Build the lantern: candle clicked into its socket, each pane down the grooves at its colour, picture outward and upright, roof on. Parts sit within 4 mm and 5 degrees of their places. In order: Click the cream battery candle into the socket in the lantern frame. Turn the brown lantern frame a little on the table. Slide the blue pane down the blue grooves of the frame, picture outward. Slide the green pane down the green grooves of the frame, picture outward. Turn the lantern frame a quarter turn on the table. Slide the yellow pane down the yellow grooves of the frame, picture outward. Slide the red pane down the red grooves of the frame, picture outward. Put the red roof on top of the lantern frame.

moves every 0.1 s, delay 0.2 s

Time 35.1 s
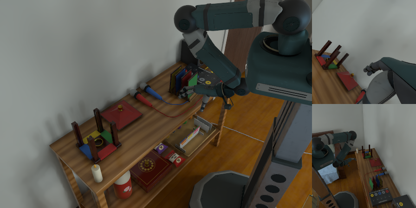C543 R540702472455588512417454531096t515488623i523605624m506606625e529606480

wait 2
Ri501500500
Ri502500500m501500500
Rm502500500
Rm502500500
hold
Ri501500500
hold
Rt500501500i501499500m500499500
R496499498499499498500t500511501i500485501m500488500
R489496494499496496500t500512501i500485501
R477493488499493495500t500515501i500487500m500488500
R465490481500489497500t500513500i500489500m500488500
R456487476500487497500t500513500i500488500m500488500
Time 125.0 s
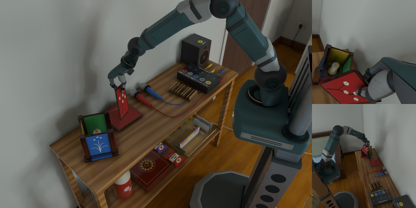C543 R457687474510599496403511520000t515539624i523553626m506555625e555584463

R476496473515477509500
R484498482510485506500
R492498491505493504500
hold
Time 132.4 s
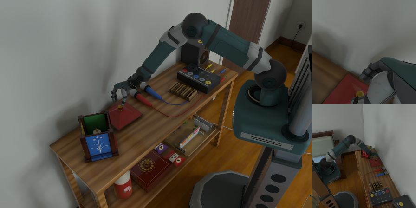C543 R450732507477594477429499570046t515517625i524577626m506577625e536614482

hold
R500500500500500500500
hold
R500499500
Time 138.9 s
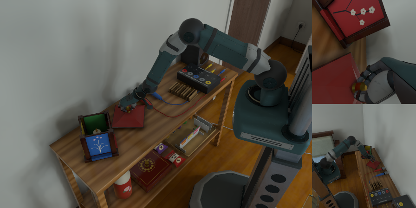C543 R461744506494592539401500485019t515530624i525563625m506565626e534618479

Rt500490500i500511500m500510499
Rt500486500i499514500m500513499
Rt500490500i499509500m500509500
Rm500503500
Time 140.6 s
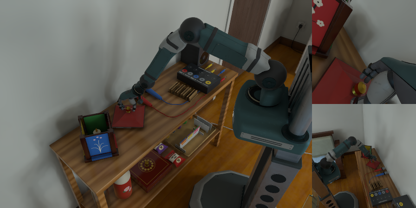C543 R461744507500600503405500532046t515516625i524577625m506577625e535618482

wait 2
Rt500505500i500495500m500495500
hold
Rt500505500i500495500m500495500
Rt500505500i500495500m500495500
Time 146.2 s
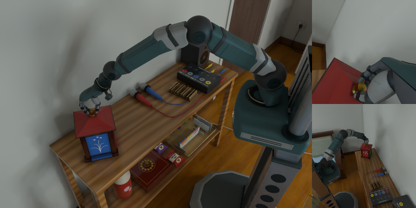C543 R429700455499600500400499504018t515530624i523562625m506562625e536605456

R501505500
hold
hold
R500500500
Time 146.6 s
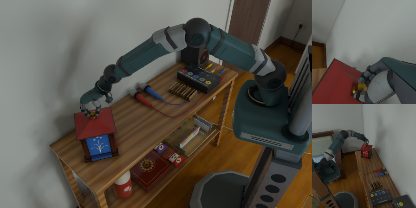C543 R429703456499600500400499504018t515530624i523562625m506562625e535607456

R500501500t500519494i499491497m500490496
Rt500507498i500497499m500497499
Rt500499500i500501500m500501500
Rt500497500i500503500m500503500
Rt500495500i499505500m500505500
Rt500486500i500515500m500516500
Rt500488500i500512500m500514500
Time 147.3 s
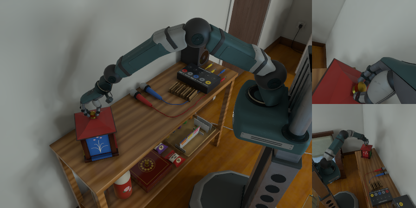C543 R429704456499600500400499504022t515527625i524564625m506564626e535607456

Rt500493500m501509500
hold
Rm501499500
hold
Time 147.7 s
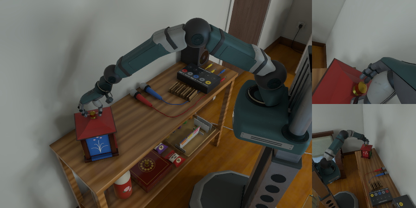C543 R429704456499600500400499504047t515516625i524577625m506578626e535607456

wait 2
R500494500
R500486500
R503473500
R507464500
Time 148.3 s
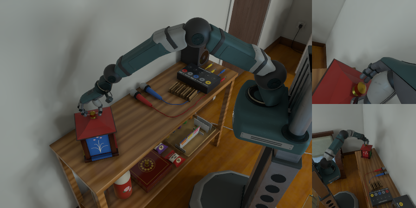C543 R429702456499600500400499504046t515516625i524577625m507577626e535607456

R518459500
R528461499
R533465499
R532470499
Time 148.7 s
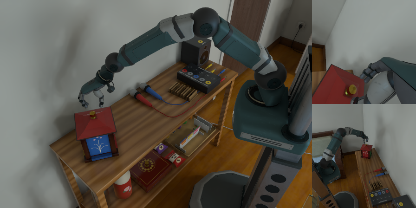C543 R434688456499600500400499504046t515516625i524577625m507577626e541598456

R525479499
R516487500
R507494500
R502498500
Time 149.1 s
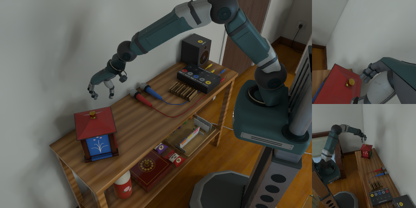C543 R446677455499600500400499504046t515516625i524577625m507577626e553585455

hold
hold
hold
hold
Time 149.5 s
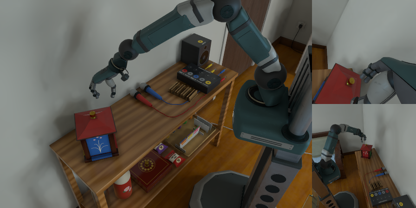C543 R447676455499600500400499504046t515516625i524577625m507577626e555584455

hold
hold
hold
hold
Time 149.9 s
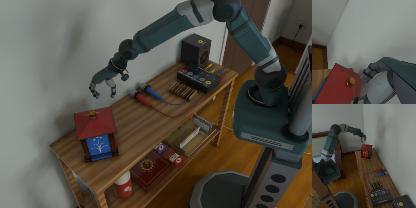C543 R447676455499600500400499504046t515516625i524577625m507577626e555584455

hold
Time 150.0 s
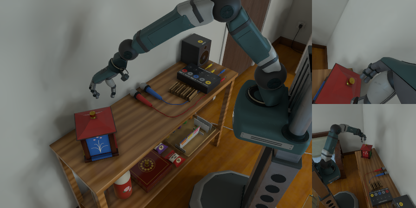C543 R447676455499600500400499504046t515516625i524577625m507577626e555584455

hold
hold
hold
hold
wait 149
done
